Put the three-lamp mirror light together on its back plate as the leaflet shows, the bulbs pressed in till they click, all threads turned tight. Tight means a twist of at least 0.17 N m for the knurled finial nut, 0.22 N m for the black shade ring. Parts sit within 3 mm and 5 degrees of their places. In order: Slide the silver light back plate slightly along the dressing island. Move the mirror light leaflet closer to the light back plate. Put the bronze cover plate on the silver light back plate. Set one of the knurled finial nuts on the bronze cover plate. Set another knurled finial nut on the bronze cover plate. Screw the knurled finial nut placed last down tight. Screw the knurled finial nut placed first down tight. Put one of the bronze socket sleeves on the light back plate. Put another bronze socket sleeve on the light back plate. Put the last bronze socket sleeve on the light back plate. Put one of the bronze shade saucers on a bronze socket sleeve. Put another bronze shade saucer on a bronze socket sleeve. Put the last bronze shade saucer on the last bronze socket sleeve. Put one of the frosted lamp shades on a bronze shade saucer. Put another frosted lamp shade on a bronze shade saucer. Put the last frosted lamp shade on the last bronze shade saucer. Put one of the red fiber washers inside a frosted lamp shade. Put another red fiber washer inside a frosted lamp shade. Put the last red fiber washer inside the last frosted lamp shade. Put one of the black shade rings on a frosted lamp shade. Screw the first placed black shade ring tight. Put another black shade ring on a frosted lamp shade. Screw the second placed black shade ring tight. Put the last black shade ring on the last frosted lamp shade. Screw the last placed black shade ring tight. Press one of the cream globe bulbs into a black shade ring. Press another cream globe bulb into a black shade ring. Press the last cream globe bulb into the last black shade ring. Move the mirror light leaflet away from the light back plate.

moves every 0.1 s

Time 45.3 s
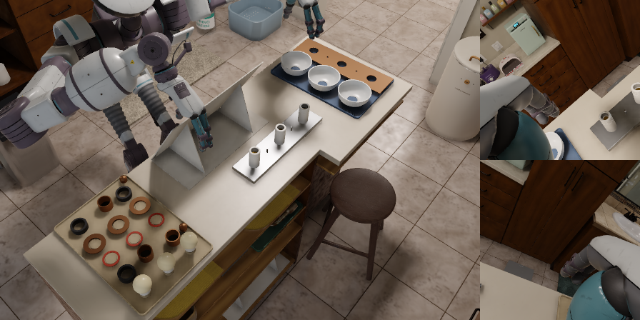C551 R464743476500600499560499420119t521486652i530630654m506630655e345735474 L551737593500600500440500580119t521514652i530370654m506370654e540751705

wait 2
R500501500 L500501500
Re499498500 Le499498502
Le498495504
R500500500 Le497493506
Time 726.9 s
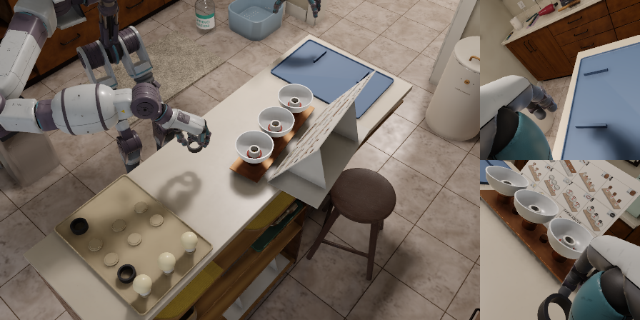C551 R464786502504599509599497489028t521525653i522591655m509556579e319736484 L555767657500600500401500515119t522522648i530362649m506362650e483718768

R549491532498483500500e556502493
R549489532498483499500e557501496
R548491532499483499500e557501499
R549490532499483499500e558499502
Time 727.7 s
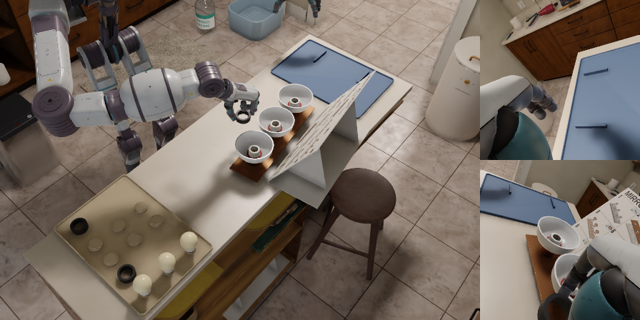C551 R502779527501600506594497535028t521525653i522591655m509556579e368735485 L555767657500600500401500515119t522522648i530362649m506362650e483718768

R549490533498483500500
R549490533498483499500e561495522
R549491532498483499500e559493525
R549491532498484499500e559493529
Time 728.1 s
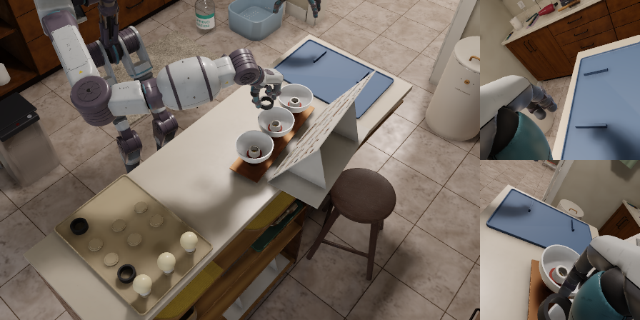C551 R524774541500600503581499559028t521525653i522591655m509556579e393733494 L555767657500600500401500515119t522522648i530362649m506362650e483718768

R548493532498483499500e559495534
R545495530498482499500e557495538
R541500527498483499500e551495539
R536508525498487499500e544490535
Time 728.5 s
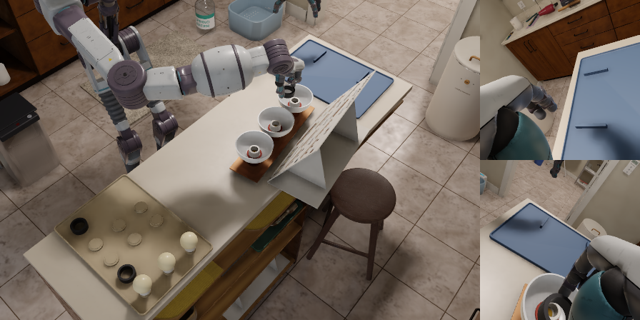C551 R543773553500600501564500577028t521525653i522591655m509556579e417731509 L555767657500600500401500515119t522522648i530362649m506362650e483718768

R527516519499492500500e531487526
R517521511e518489515
R508518504e507494506
R502510500500500499500
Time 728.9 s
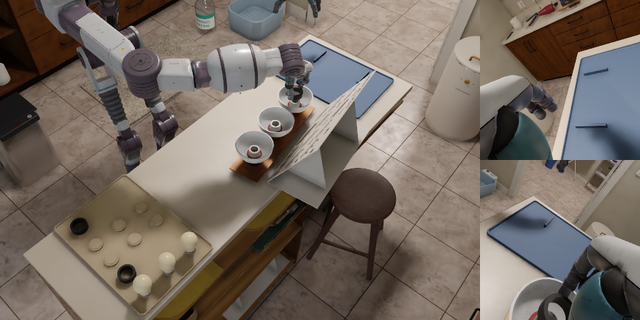C551 R549781558499600500560501580028t521525653i522591655m509556579e427727517 L555767657500600500401500515119t522522648i530362649m506362650e483718768

hold
hold
hold
R501507500
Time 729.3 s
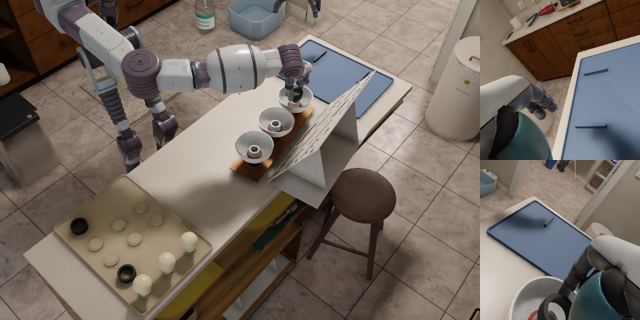C551 R549781558500600500560500580028t521525653i522591655m509556579e426727517 L555767657500600500401500515119t522522648i530362649m506362650e483718768

R501513500
R500514500
R500510499t502509499
R500509499
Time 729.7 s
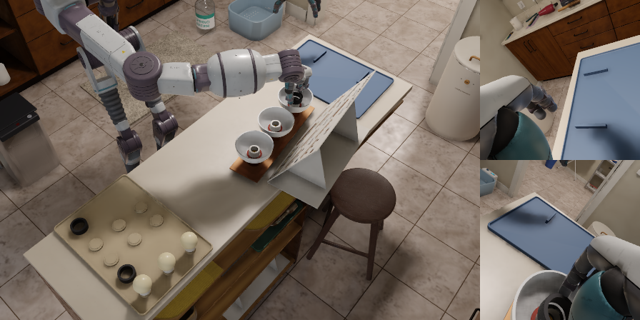C551 R550786557500600500560500580028t522525653i522591655m509556579e426730518 L555767657500600500401500515119t522522648i530362649m506362650e483718768

R500510500
R500510501
R500510501
R500507500
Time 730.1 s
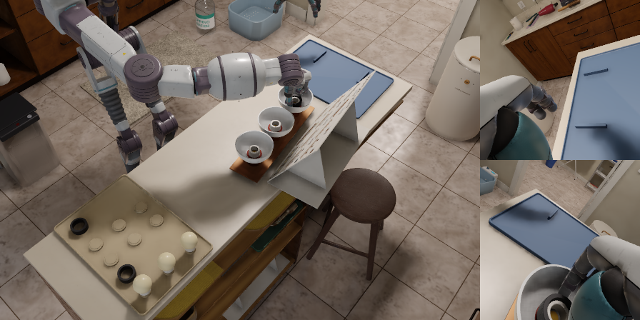C551 R550790557500600500560500580028t522524653i522590655m509556579e426733518 L555767657500600500401500515119t522522648i530362649m506362650e483718768

hold
hold
hold
R500502500499514500500e490485486
R500502500499529500500
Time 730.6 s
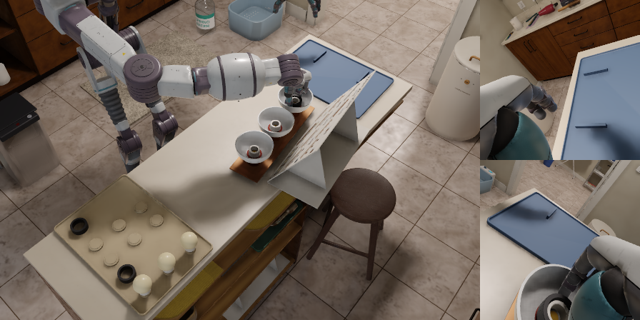C551 R550790557500600500561500579029t522524653i522590655m509556579e425731516 L555767657500600500401500515119t522522648i530362649m506362650e483718768

R499501500500535500500e481473477
R499502500501534499500
R499502500500532499500e490478488
R499502500500532500500e493496493
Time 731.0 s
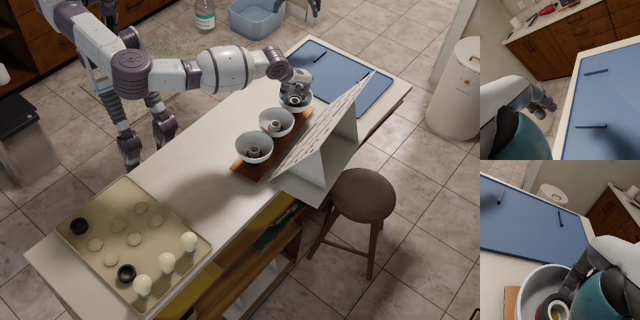C551 R550790557500600500593500538028t521524653i522590655m509556579e420721509 L555767657500600500401500515119t522522648i530362649m506362650e483718768

R499502501500533500500e495518498
R500502501500536500500e498527502
R500502501499538500500
R500502501499542500500
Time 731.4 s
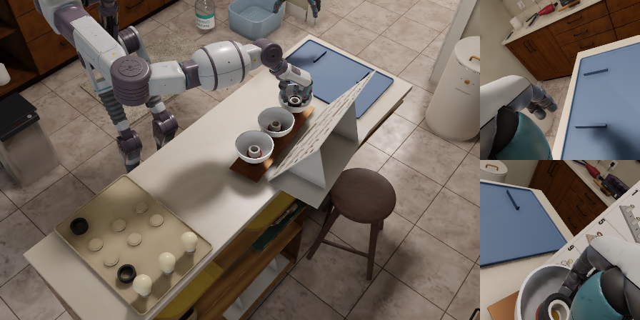C551 R550790557500600501599500489028t521525653i522591655m509556579e419728510 L555767657500600500401500515119t522522648i530362649m506362650e483718768

R500502501499545500500
R500502501499549501500e526501527
R500502501498551501500
R500502501498552501500e536502542
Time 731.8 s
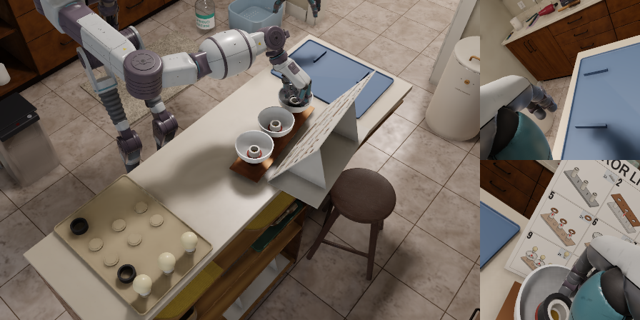C551 R550790557501600501571500429028t522525653i522591655m509556579e428729519 L555767657500600500401500515119t522522648i530362649m506362650e483718768

R500502501499553501500t501508499i501492498
R501501501499553502500t500503500i500497500e537506552
R501501501498551502500t500499500i500501500
R500501501498536502500
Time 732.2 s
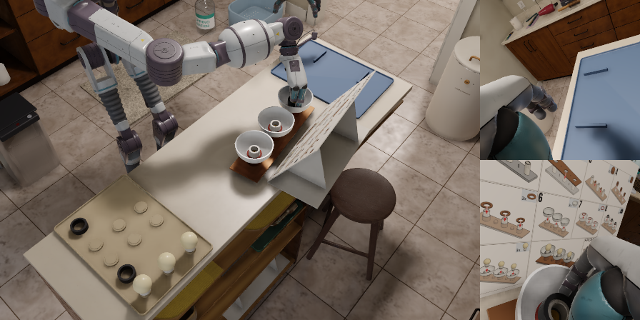C551 R550790557501600502514501401029t521524653i522591655m509556579e442732538 L555767657500600500401500515119t522522648i530362649m506362650e483718768

R499501501498516501500t501499500i500501500
R499500500
Rt500497500i499501500
Rt500496500i499504500
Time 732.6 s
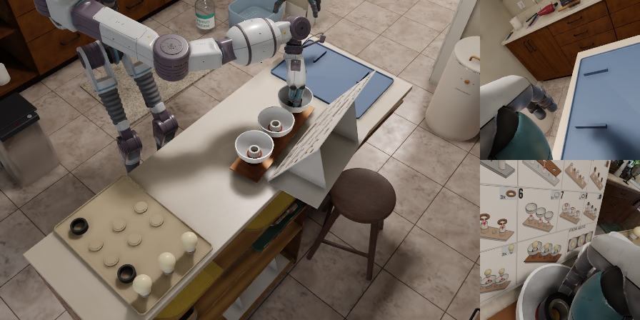C551 R549790557500600500491500400031t521523653i521593655m509556579e445733543 L555767657500600500401500515119t522522648i530362649m506362650e483718768

Rt500497500
Ri500502500m500499505
R501500500m500498509
Ri500499500m500498509
